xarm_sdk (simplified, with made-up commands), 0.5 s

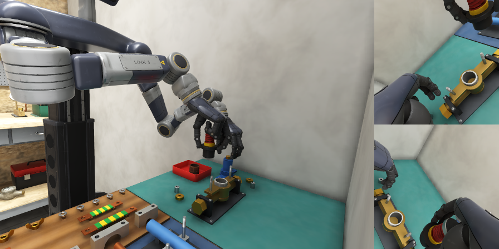R 530 56 208, 0 0 -100, 95 32 0, 42, tips 15 16 124, 23 72 126, 6 73 125, -10 43 56, -22 42 51. L 515 242 137, 0 -1 -100, -94 33 -1, 53, tips 15 -13 125, 23 -81 126, 6 -81 125, -10 -40 65, -21 -39 59. Base. Camera 757 -442 353, -52 84 -16, 84 53 5
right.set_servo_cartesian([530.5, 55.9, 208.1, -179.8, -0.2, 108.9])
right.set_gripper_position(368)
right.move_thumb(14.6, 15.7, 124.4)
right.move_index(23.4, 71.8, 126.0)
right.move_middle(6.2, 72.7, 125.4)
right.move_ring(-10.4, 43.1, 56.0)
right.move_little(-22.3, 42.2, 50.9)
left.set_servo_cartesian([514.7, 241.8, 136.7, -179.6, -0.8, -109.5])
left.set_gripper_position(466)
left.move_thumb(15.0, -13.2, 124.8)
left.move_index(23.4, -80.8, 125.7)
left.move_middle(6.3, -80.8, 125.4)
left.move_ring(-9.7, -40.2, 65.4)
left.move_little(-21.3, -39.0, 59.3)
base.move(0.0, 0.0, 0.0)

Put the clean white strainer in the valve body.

right.set_servo_cartesian([539.2, 119.9, 138.4, -179.8, 0.1, 96.9])
right.set_gripper_position(238)
right.move_thumb(16.5, 37.8, 120.4)
right.move_index(21.3, 60.6, 123.5)
right.move_middle(6.1, 62.7, 122.4)
right.move_ring(-10.5, 43.4, 55.9)
right.move_little(-21.9, 42.3, 50.9)
left.set_servo_cartesian([487.6, 343.0, 117.3, -179.9, -0.4, -109.5])
left.set_gripper_position(470)
left.move_thumb(14.9, -13.3, 124.8)
left.move_index(23.3, -80.7, 125.7)
left.move_middle(6.2, -80.5, 125.2)
left.move_ring(-9.8, -40.2, 65.2)
left.move_little(-21.0, -39.0, 59.5)
base.move(-0.1, 0.0, 0.0)
